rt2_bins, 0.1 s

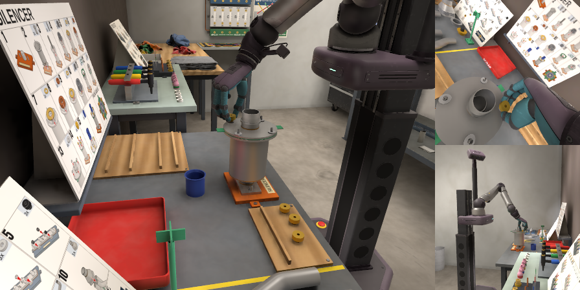R 453 137 197, 0 0 -100, 90 44 0, 16, tips 11 29 124, 24 60 125, 6 59 125, -10 43 56, -22 42 51. Base. Camera 600 894 469, -14 -90 -42, -99 14 2

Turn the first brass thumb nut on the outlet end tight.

0 128 128 128 128 128 117 253 128 128 128 128 128 128 128 128 128 128 128 128 128 128 128 128 128 128
